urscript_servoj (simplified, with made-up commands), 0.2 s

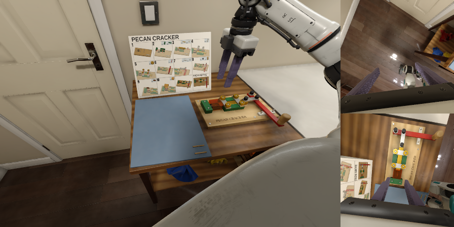R joints 93 72 -70 92 -88 113 -51, 430 -453 170, 0 0 -100, -95 32 0, 51. L joints 145 73 -123 118 113 -102 62, 347 349 190, 0 0 -100, 33 -94 0, 128. Torso joints 325. Base. Head -29 46. Camera 140 -40 445, 61 -34 -72, -49 -87 0
right: servoj([1.6239, 1.2555, -1.2243, 1.6005, -1.5398, 1.9678, -0.8861])
right: rq_move(152)
left: servoj([2.5387, 1.2798, -2.1419, 2.0564, 1.9648, -1.7752, 1.0819])
left: rq_move(0)
set_torso([0.325])
set_base([0.000, 0.000, 0.0000])
set_head([-0.5148, 0.8013])

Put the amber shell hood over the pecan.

halt
